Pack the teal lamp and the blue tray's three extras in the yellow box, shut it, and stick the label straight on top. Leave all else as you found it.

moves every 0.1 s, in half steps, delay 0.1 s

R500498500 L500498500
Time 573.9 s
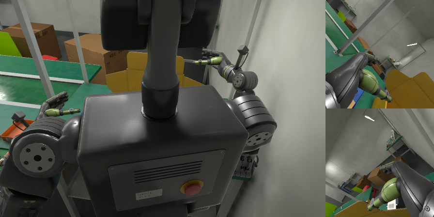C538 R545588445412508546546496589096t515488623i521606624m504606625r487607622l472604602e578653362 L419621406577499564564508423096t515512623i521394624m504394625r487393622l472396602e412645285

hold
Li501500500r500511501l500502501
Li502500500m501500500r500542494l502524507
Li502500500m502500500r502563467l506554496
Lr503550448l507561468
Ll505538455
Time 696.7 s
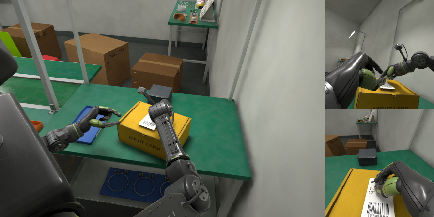C538 R498646424460581542564492577004t515537624i523556626m506557626r490540566l479539560e521621311 L464632396597523509491568427004t515467624i516439625m507457574r490460566l478461560e353641333

R485492469m500502501e521498482
R471500444m500494497e519520466
R478510456m500492496
R490518481
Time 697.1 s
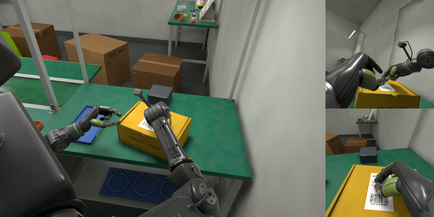C538 R494646417460581542564493576005t515537624i523556626m506560627r490540566l479539560e525621308 L464632397597523509491568427004t515467624i516439625m507457574r490460566l478461560e353641333

R498502496
R497488494m500498500
R485488467
R473496442
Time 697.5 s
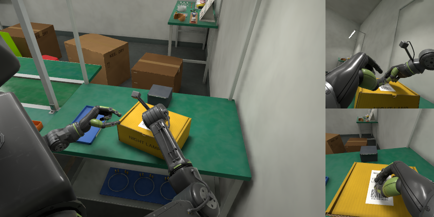C538 R493646415460581542564493576003t515537624i523556626m507556625r490540566l479539560e525622306 L464632397597523509491568427004t515467624i516439625m507457574r490460566l478461560e353641333

R480512454
R492518483
R498502498
R496488500e505488510
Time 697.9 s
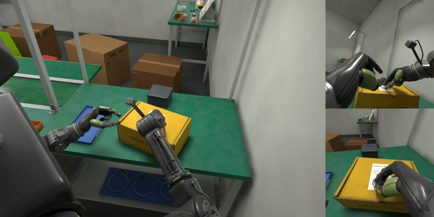C538 R490647408460581542564492576003t515537624i523556626m507556625r490540566l479539560e526626301 L464632396597523509491568427004t515467624i516439625m507457574r490460566l478461560e353641333

R479486510
R463494517
R471510511
R490518501
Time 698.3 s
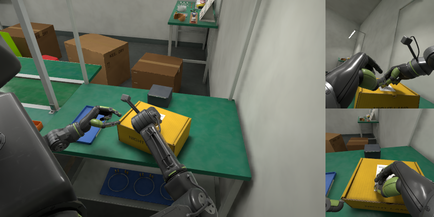C538 R485646411459581542564493577003t515537624i523556626m507556625r490540566l479539560e524625304 L464632397597523509491568427004t515467624i516439625m507457574r490460566l478461560e353642333

R500500498
R504486502
R519484531
R529494556e497460536
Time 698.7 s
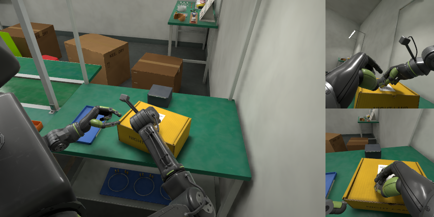C538 R484646411460581542564493576003t515537624i523556626m507556625r490540566l479539560e523626305 L464632397597523509491568427004t515467624i516439625m507457574r490460566l478461560e353642333

R522508542e502462528
R509516513e505484508
R504500498
R504486500m500502501
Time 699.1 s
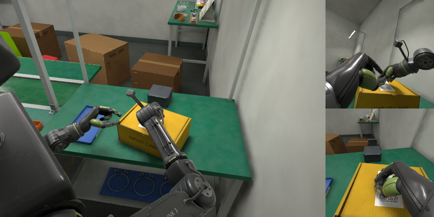C538 R488647420459581542564493577003t515537624i523556626m507554624r490540566l479539560e523619310 L464632397597523509491568427004t515467624i516439625m507457574r490460566l478461560e353641333

R517484529e502460526
R529492556e500434542
R524506542e497446534
R509516513e501474512
